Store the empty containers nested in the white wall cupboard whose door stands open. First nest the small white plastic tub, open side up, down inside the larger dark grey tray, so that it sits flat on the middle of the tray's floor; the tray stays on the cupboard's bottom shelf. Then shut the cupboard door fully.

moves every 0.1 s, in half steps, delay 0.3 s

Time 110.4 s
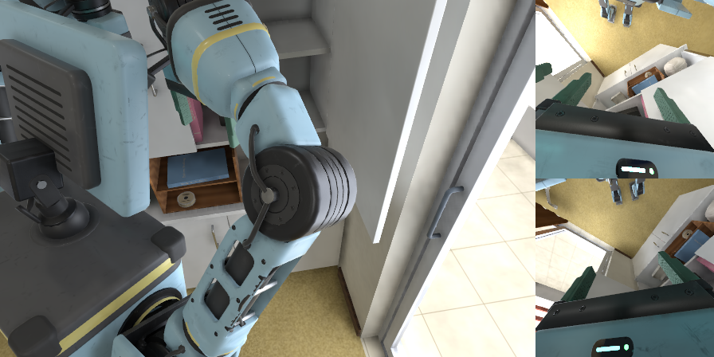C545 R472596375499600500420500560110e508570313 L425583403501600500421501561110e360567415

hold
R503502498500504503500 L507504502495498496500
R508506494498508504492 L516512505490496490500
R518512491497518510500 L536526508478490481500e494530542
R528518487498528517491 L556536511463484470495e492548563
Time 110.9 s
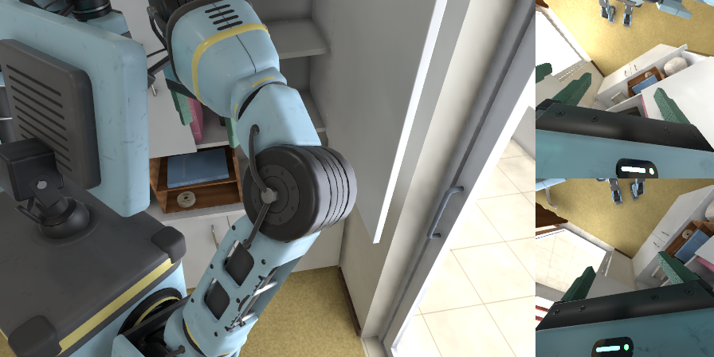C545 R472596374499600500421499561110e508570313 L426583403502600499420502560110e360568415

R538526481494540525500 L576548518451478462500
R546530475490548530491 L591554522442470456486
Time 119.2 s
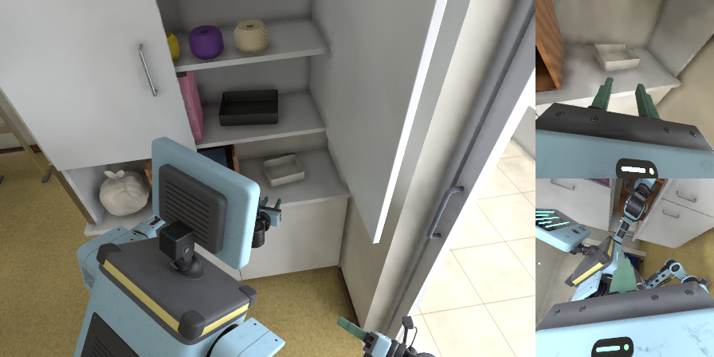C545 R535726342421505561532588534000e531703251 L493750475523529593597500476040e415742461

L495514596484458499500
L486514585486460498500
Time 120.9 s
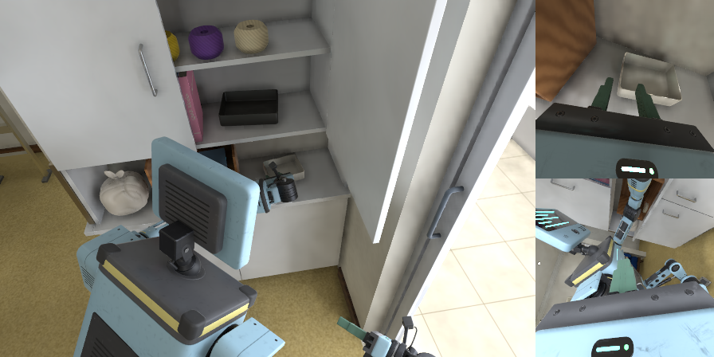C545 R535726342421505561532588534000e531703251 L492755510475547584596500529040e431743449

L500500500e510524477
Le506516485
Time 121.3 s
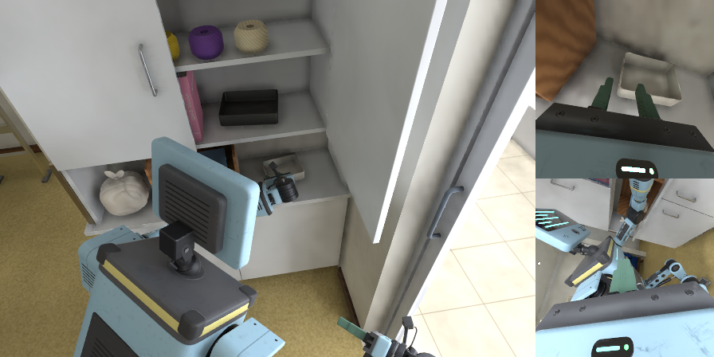C545 R535726342421505561532588534000e531703251 L492755510475547584596500529040e433749445

hold
hold
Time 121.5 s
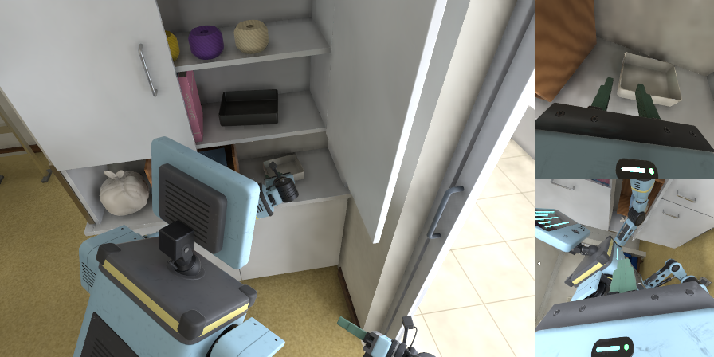C545 R535726342421505561532588534000e531703252 L492755510475547585596500529040e434749444

L494508509
L490518520
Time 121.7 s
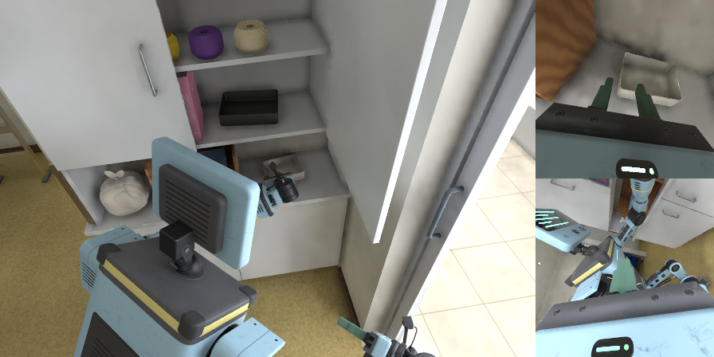C545 R535726342421505561532588534000e531703251 L492755510475547585596500529040e434749444

L485530534
L484536542
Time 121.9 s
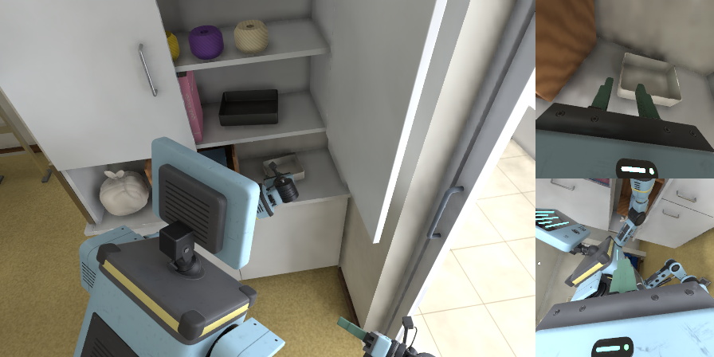C545 R535726342421505561532588534000e531703251 L492756511475547585596500529040e433749444

L485536544
L487532542
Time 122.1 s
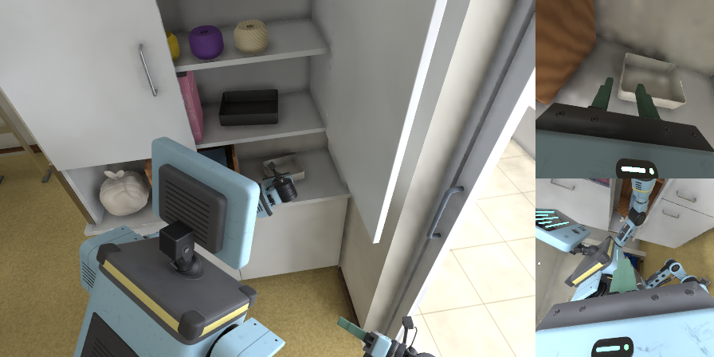C545 R535726342421505561532588534000e531703251 L490759514474547585596500529040e432750445

L487528540
L489526536
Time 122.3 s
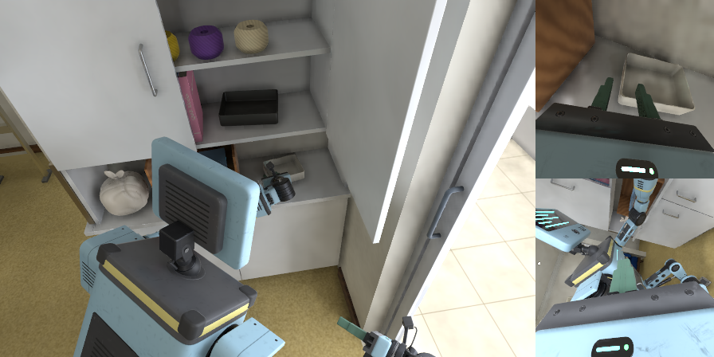C545 R535726342421505561532588534000e531703251 L488763519474547585596500529040e431751446

L493518528
L496512518
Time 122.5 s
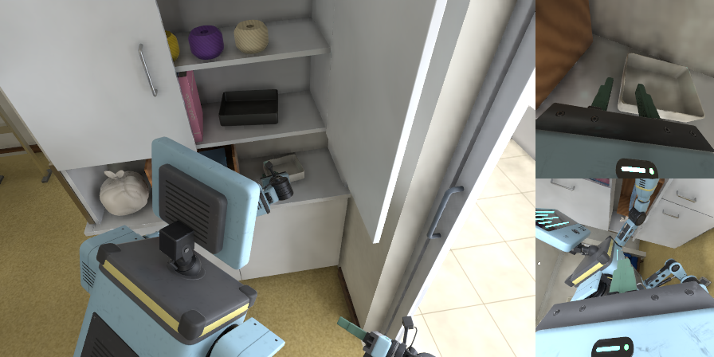C545 R535726342421505561532588534000e531703251 L487766524474547585596500529040e431750446

hold
hold
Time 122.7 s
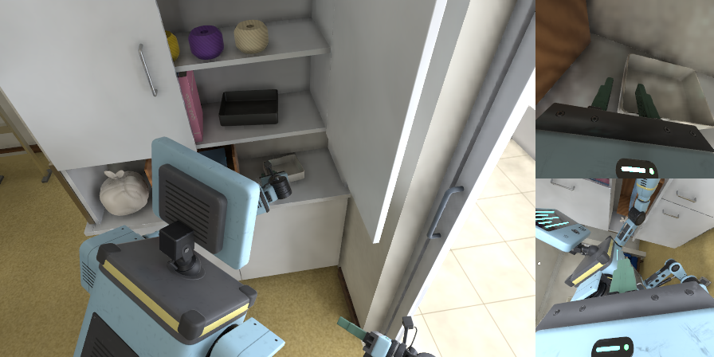C545 R535726342421505561532588534000e531703251 L486768527474547584596500529040e431750447

L500500500500500500460
hold
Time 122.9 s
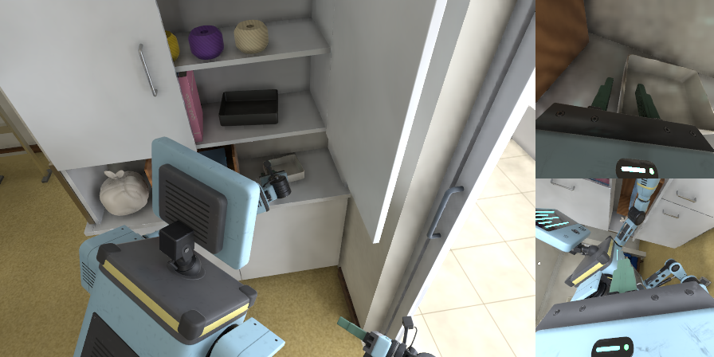C545 R535726342421505561532588534000e531703251 L486769528474547585596500529040e431749447

hold
hold
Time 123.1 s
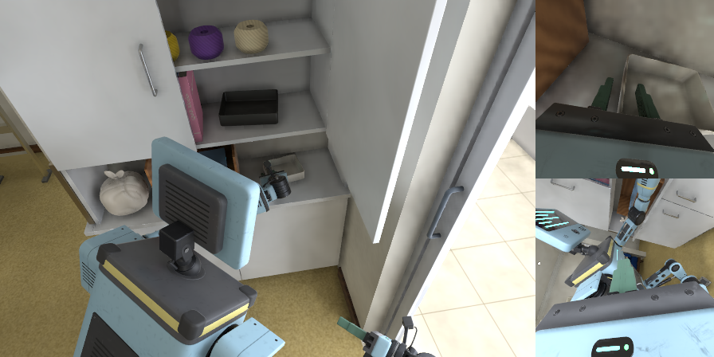C545 R535726342421505561532588534000e531703251 L486769528475547585596499529040e431749447

hold
hold
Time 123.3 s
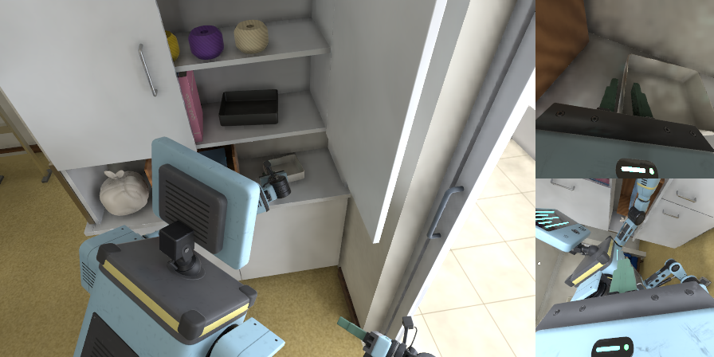C545 R535726342421505561532588534000e531703251 L486769528474547585596500529010e431749447

hold
hold
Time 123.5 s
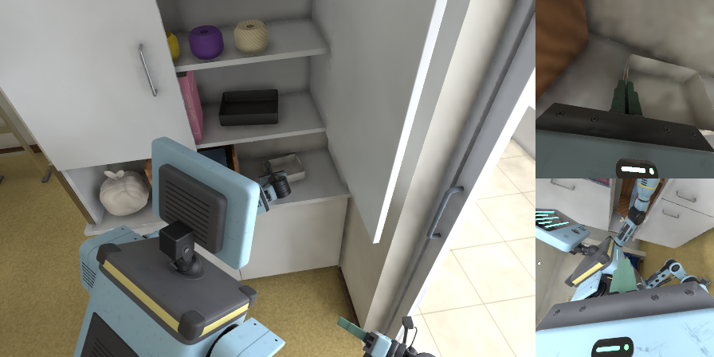C545 R535726342421505561532588534000e531703251 L486769528474547585596500529002e431749447

L498496497
L497488492
L495476484500502500500
L494466472500504500500
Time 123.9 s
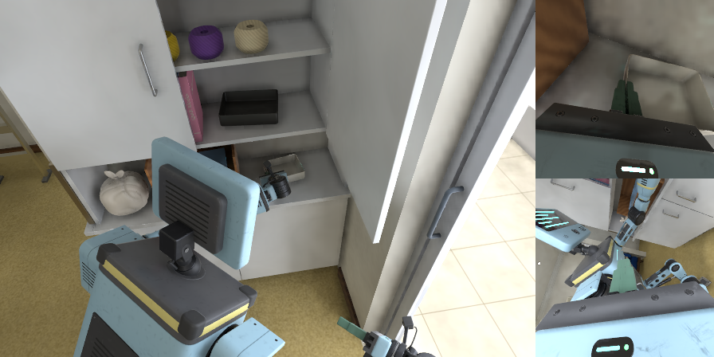C545 R535726342421505561532588534000e531703251 L486768528475547585596500529002e431750447

L496460451500508500500
L503456430500512500500
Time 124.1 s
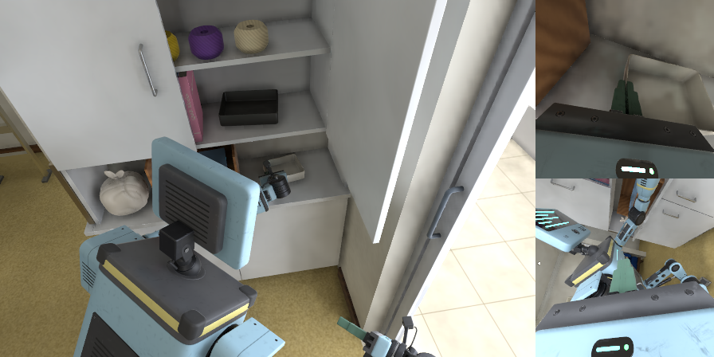C545 R535726342421505561532588534000e531703251 L485766526475547585596500528002e429751447

L508452414500516500500
L512452406500520500500
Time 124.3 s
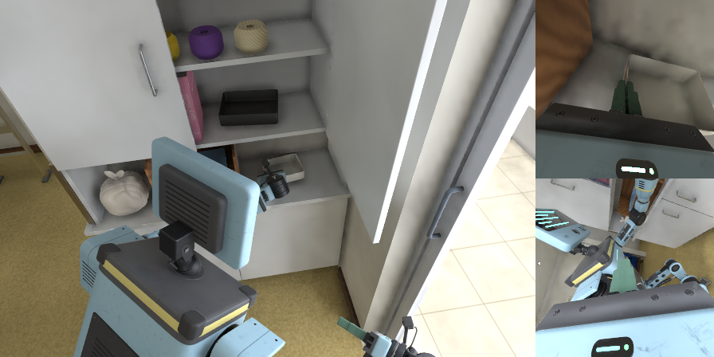C545 R535726342421505561532588534000e531703251 L485762521478547585597500525002e426754449

L513452400500524500500
L510450400500526500500
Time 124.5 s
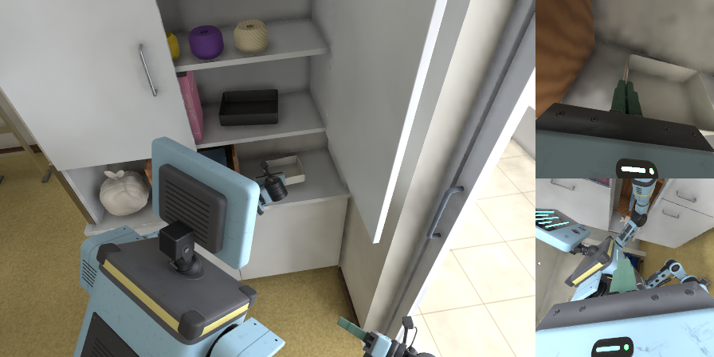C545 R535726342421505561532588534000e531703251 L486757512483547587598500519002e424757449

L509448398500530500500
L510448400500532500500e511524474
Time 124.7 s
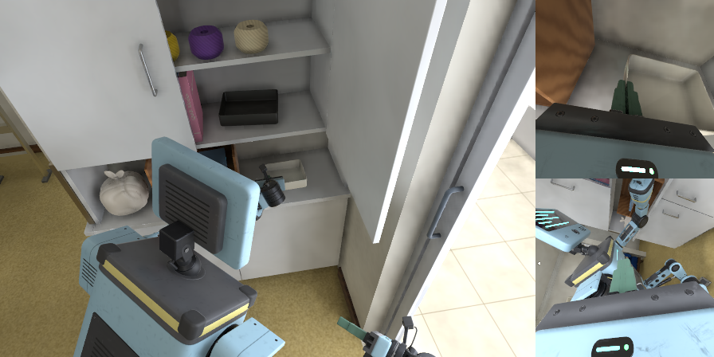C545 R535726342421505561532588534000e531703251 L487752501491547588599500510002e422759448

L508452407500530500500e530542443
L506456415500526500500e538544427
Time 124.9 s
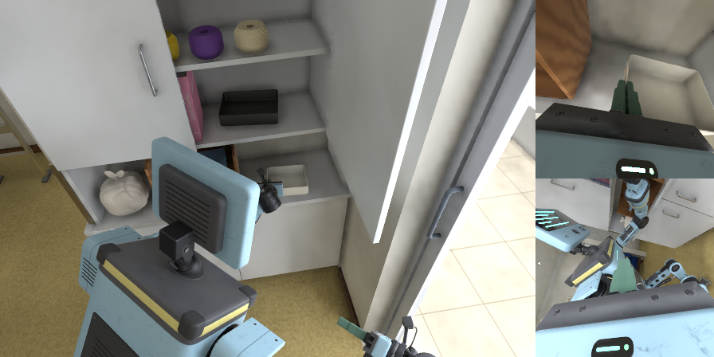C545 R535726342421505561532588534000e531703252 L488746490501547588600500499002e421761448

L503468440500518500500e531530442
L502480463500512500500e521516462
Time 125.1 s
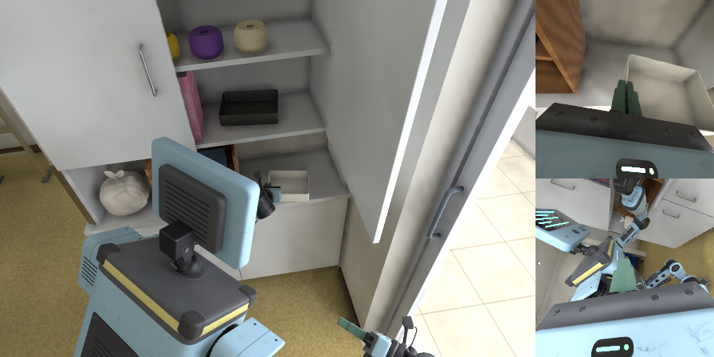C545 R535726342421505561532588534000e531703251 L489741480512547587599500487002e424765442

L501490482e510508480
hold
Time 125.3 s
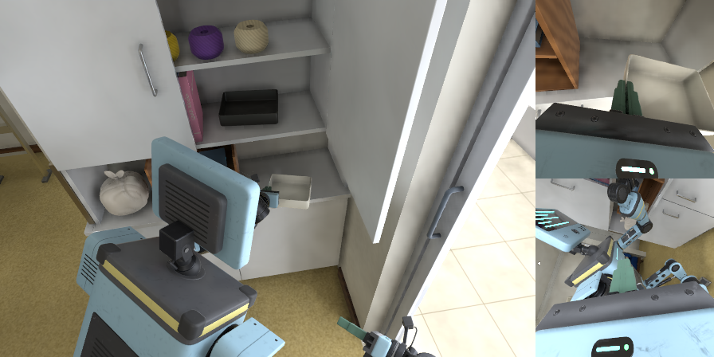C545 R535726342421505561532588534000e531703251 L489738474518547586598500480002e426767438

hold
hold
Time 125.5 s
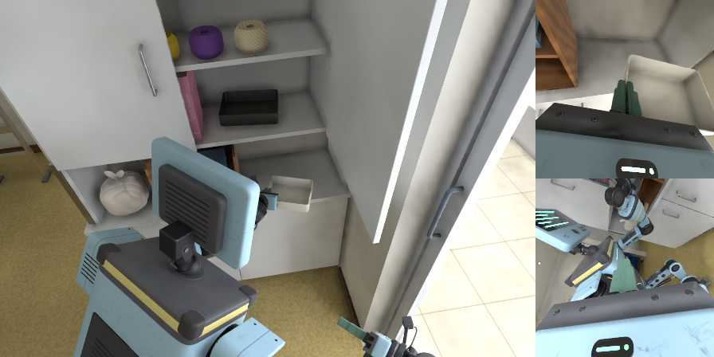C545 R535726342421505561532588534000e531703251 L489736470521547586597500477002e429769433

R500498500 L500496500
R500488500e501486502 L500486500e498486501
R499476498e501470502 L502474499502500499500e492472503
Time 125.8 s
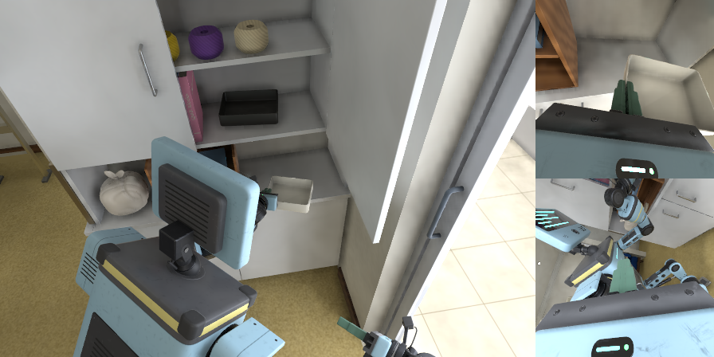C545 R535726342421505561532588534000e531703251 L489736470521547586597500477002e429769433

R499466498e502460499 L499464498e488458504
R499458498e502456499 L499458498e489448506
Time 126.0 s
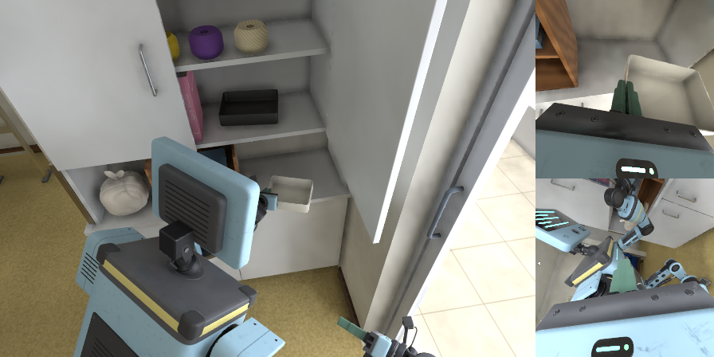C545 R535725342421505561532588534000e531702252 L489735470521547586597500477002e429768433

R500448500502500499500e502452499 L500448500e492440509
R500448500e500456497 L500446500e493442508
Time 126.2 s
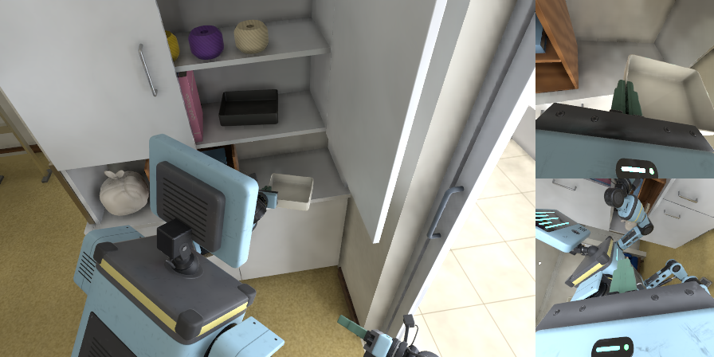C545 R535721342421505561532588534000e531697251 L489731470521546586597500477002e428764434

R500452500e500460497 L500452500e492448503
R500458500e502462499 L500460500e491452502
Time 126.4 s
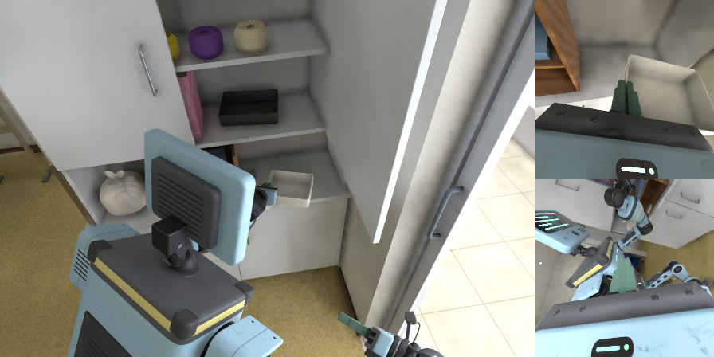C545 R535715342421505561533588534000e531692251 L489725470521546586597500477002e427757435

R500460500e502462499 L500460500e491454502
R500460500e502462499 L500458500e492452503
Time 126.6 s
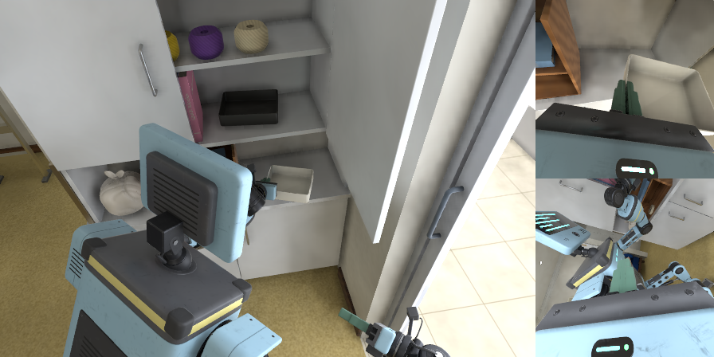C545 R535710342421505561533588535000e531688251 L489719470521546586597500477002e427751435

R500458500e502462499 L500456500e492452503
R500460500e502464499 L500462500e491456502
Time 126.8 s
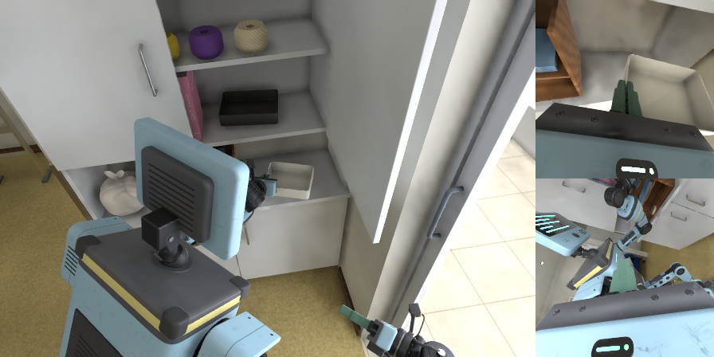C545 R535707342421505561533588535000e531686251 L489716470521546586597500477002e426748435

R501460502e502462499 L502462499e491454502
R501456502e502462499 L500456500e492450503
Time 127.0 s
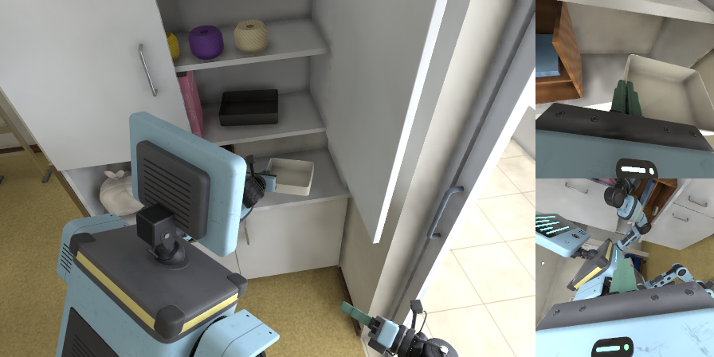C545 R535701342421505561533588535000e531679250 L489710470521546586597500477002e425740436

R500452500e502458499 L501450502e494446505
R500456500e500460500 L500456500e494450505
